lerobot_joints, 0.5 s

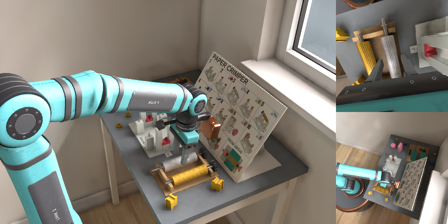R joints 0 -8 126 2 70 16, 496 9 57, -13 4 -99, 29 96 0, 49. Camera -136 -617 903, 54 59 -60, 73 -68 0
{"j1.pos": 0.0, "j2.pos": -8.5, "j3.pos": 126.3, "j4.pos": 2.3, "j5.pos": 69.8, "j6.pos": 15.7, "grip.pos": 45}

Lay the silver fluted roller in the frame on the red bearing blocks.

{"j1.pos": 0.0, "j2.pos": -7.6, "j3.pos": 127.8, "j4.pos": 2.4, "j5.pos": 67.3, "j6.pos": 15.7, "grip.pos": 45}
